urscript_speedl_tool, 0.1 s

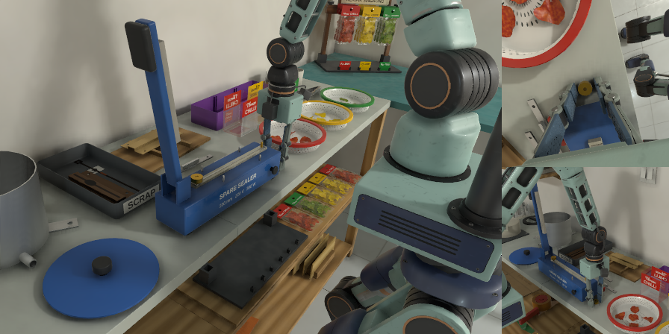R 94 505 952, 0 100 0, 78 0 -62, 34. Base. Camera 1307, 3 49 87, 100 -7 0

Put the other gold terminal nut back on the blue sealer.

speedl(in_tool([-0.001, 0.005, 0.005, 0.00, 0.00, 0.00]), a=5)
rq_move(225)
set_base([0.000, 0.000, 0.00])
